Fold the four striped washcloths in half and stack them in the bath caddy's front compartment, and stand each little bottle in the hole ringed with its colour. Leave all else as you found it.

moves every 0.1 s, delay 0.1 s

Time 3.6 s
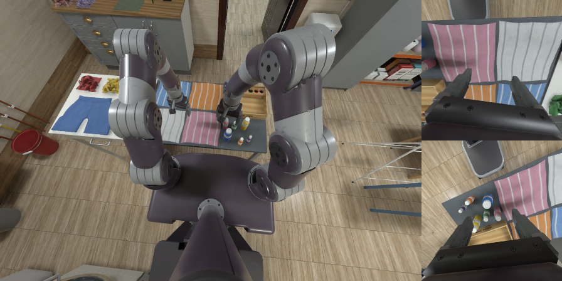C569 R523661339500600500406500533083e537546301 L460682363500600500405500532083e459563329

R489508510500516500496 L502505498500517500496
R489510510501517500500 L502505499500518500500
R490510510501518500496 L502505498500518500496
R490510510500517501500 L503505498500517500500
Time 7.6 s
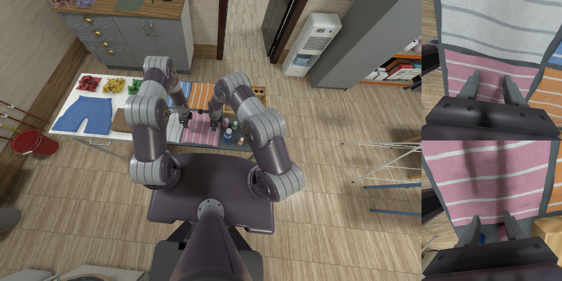C569 R508713356500600500509500600051e521594328 L464713361500600500510500600051e462590341

R500515501 L501515500
R501513500 L500513500
R501510500 L500510499
R500506500 L501506500
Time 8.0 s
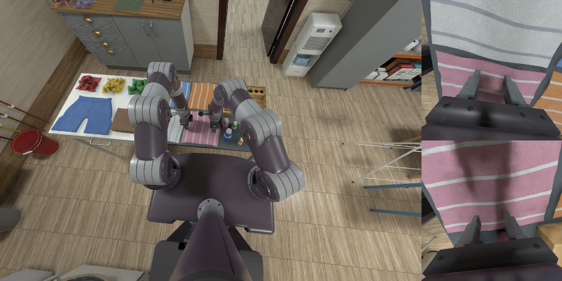C569 R508721357500600500509500600051e521601329 L464721361500600500510500600051e462596342

R500504500 L501504499
R501504499 L500503499
R501503499 L500503499
R501501499
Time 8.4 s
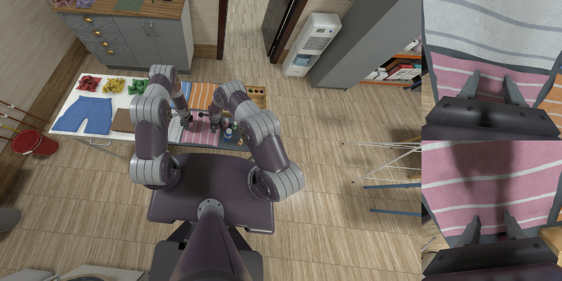C569 R508724358500600500509500600051e520604329 L464724362500600500510500600051e462599343

R500501499 L501500499
L501500499
R501499499
hold
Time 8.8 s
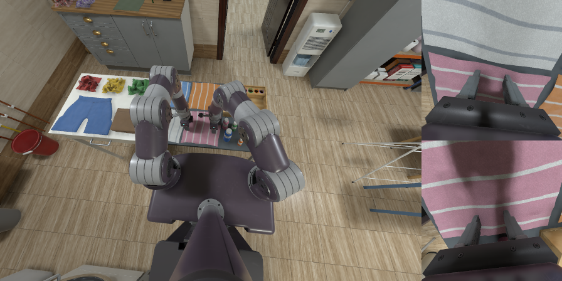C569 R508725358500600500509500600051e520604329 L464724362500600500509499600051e462600343

hold
R500500499 L500500499
R500501498 L500501499
R501501498 L501501499
R501501498 L501501499
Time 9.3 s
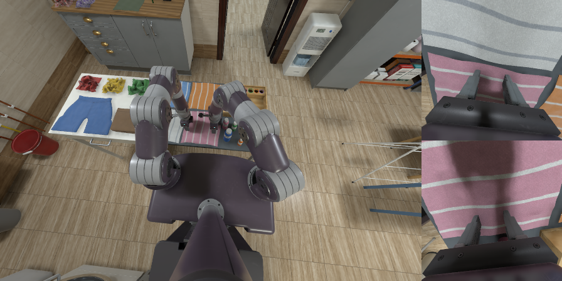C569 R508725358500600500509500600051e520605330 L463725362500600500510500600051e462600343

R501502498500500500497 L501500499500500500497
R501501498500500500509 L501500499500500500496
hold
L501500499500500500503
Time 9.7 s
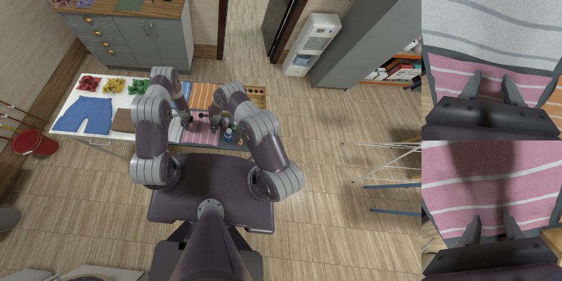C569 R508725358499600501509499600048e520605330 L464725362500600500509500600047e462600343

hold
hold
R501501499500500500495 L500500499500500500494
hold
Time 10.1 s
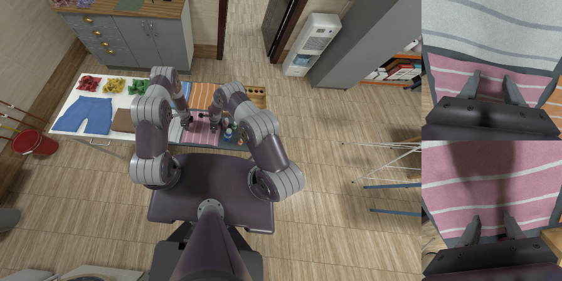C569 R508725358499600501509499600050e520605330 L464725362500600500510500600050e462600343

hold
hold
R501501499500500499494 L501500499500500500495
hold
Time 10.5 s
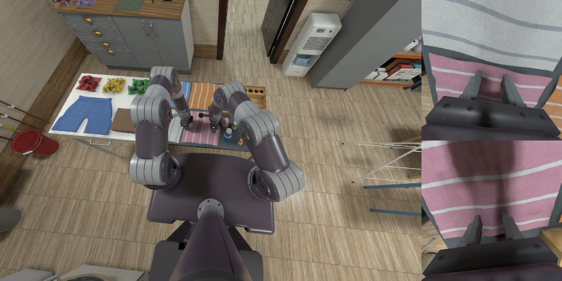C569 R508725358499600501509499600045e520605330 L463725362500600500510500600044e462600343

hold
hold
R501501498500500500495 L501500499500500500495
hold
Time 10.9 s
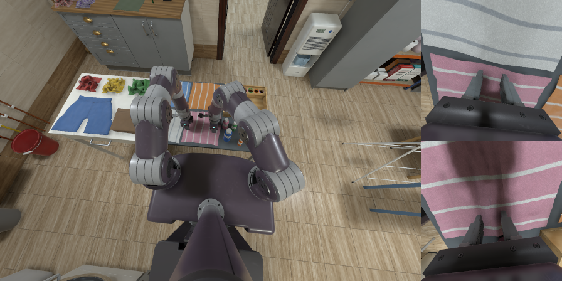C569 R508725358500600501509499600039e520605330 L464725362500600500510500600040e462600343

hold
hold
R501502499500500500494 L501500499500500500495
hold
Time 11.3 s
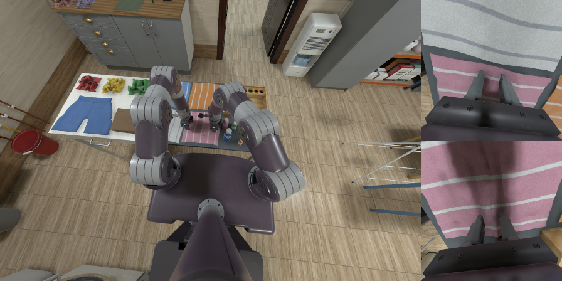C569 R508725358500600501509499600035e520605330 L464725362500600500510500600035e462600343

hold
hold
R501501499500500500495 L500500499500500500494
hold
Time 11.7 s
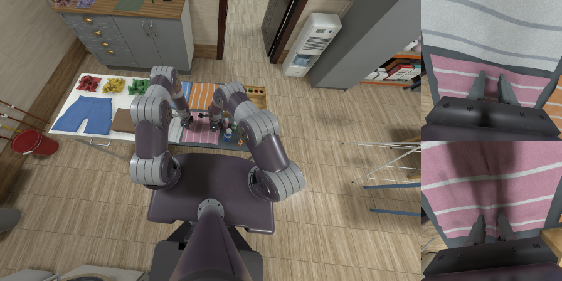C569 R508725358500600501509499600029e520605330 L464725362500600500510500600030e462600343

hold
hold
R501502498499500500494 L501500499500500500495
hold
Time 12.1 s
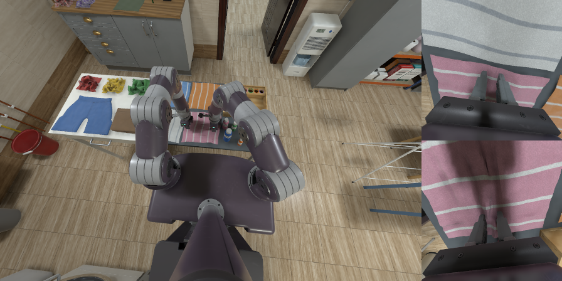C569 R508725358500600501509499600025e520605330 L463725362500600500510500600024e462600343

hold
hold
R501502498500500500494 L500500499500500500494
hold
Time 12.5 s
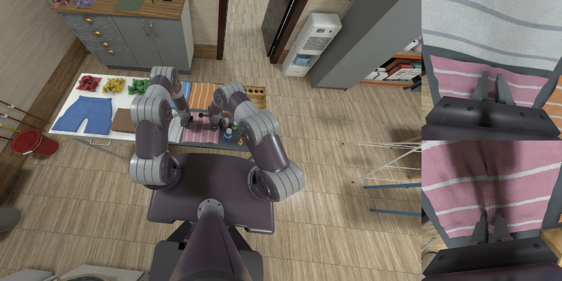C569 R508725358500600500509500600014e520605330 L464725362500600500510500600014e462600343

hold
hold
R501502497500500500494 L500501498500500500495
hold
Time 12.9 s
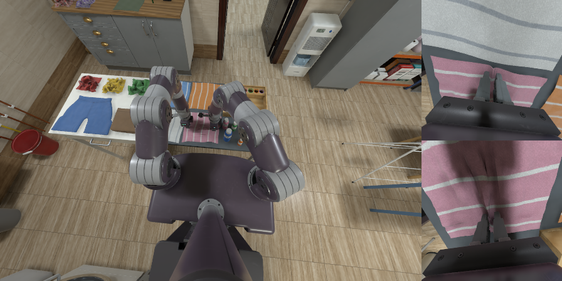C569 R508725358500600501509499600008e520605330 L464725362500600501510499600008e462600343

hold
hold
L500501498500500501495
hold
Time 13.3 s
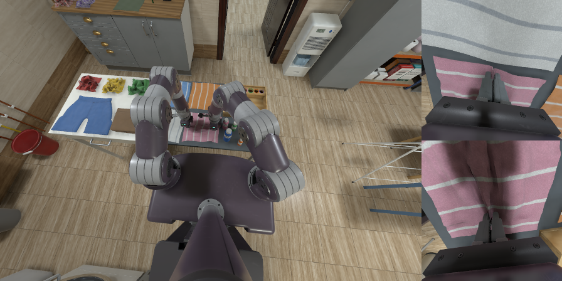C569 R508725358500600501509499600008e520605330 L463725362500600501510499600003e462600343

hold
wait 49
R501499497 L500498498
R501497497 L500496498
R501492498 L500491499
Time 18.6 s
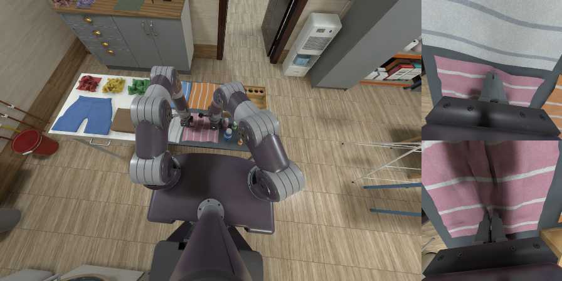C569 R508725358500600501509499600007e520604329 L463725362500600501510499600003e462600343

R501487499500500500495 L500486499
R500482499 L500482499
R500480499 L500480499
R501477499 L500477499
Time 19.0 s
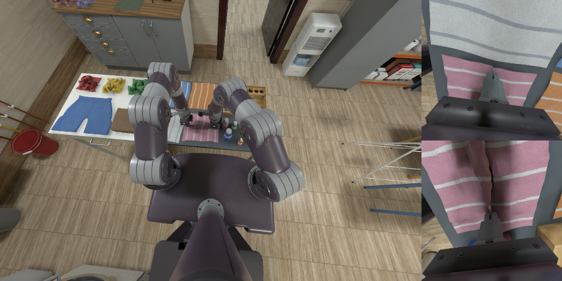C569 R508721357500600501509499600002e520599329 L463721361500600501510499600003e462595342

R501475499 L499475499
R500473499 L499473499
R500473499 L500472499
R500472499 L500471499
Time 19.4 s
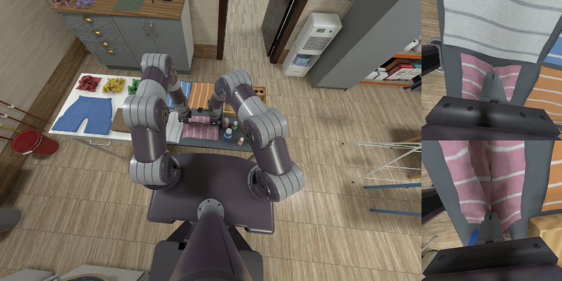C569 R508710357500600501509499600002e521590327 L463710361500600501510499600003e462585339

R501471499 L499471499
R501471499 L499471500
R500471499 L499471500
R500473499 L499473499
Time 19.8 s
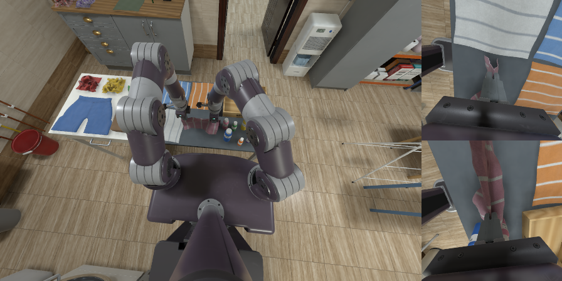C569 R508696357499600501509499600002e523579324 L463696361500600501510499600003e461574335

R500474499 L499474499
R501477499 L500477499
R501479499 L500479500
R501482499 L500482500
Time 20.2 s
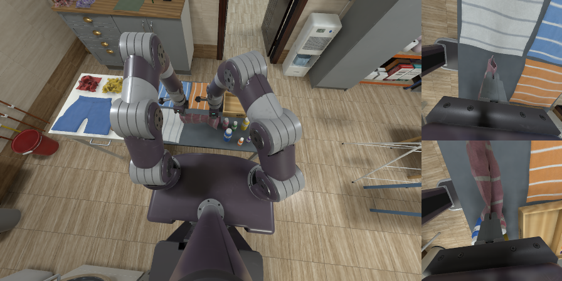C569 R507685357499600501509499600002e524571320 L462685361500600501509499600003e461565330

R501486499 L499485499
R500490500 L499489500
R501493499 L500494500
L500497500
